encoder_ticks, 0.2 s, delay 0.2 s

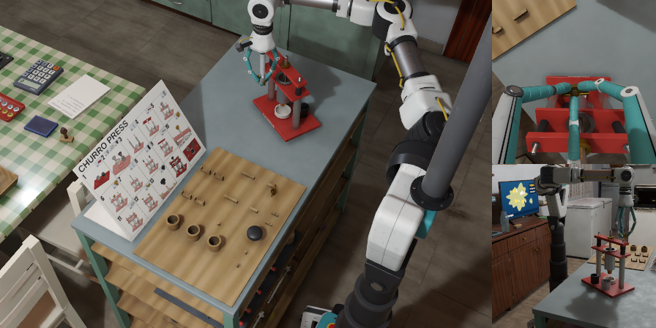R joints 108 56 -109 71 -79 89 -107, 593 -391 240, 0 0 -100, 51 -86 0, 12, tips 0 -11 198, 12 6 199, -11 6 199. Torso joints 458. Base. Camera -22 767 1461, 31 -54 -78, -87 -50 0
3281,2685,806,2861,1145,3065,828,12,0,-11,198,12,6,199,-11,6,199,458,0,0,2048

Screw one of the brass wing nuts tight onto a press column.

3304,2669,796,2627,1146,3122,413,1,0,-3,195,-5,-1,193,5,-2,193,459,0,0,2048
